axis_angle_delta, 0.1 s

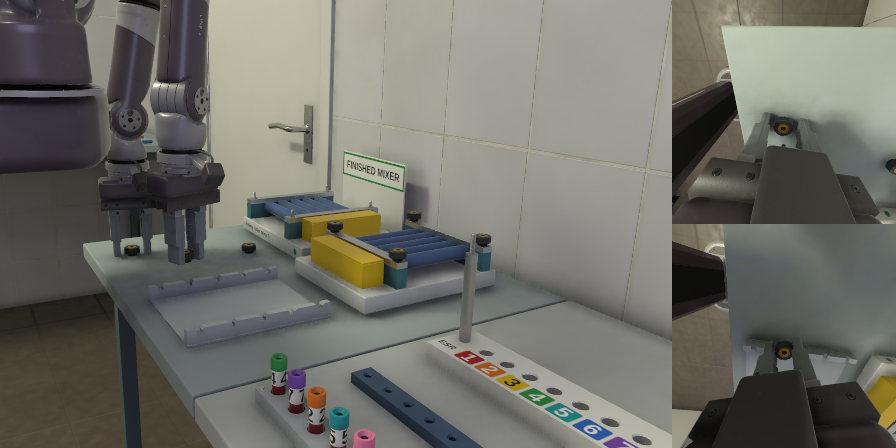R 263 -9 57, 0 0 -100, 94 34 0, 25. L 232 196 14, 0 -1 -100, 99 -17 0, 39. Base. Camera -9 -871 339, 51 82 -25, 85 -52 3

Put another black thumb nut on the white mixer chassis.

right position: 0.0 0.0 0.0; gripper: 0.0
left position: 0.0 0.1 0.0; rotation: 0.79 -0.61 0.00 0.6; gripper: 0.0
base: 0.0 0.0 0.0
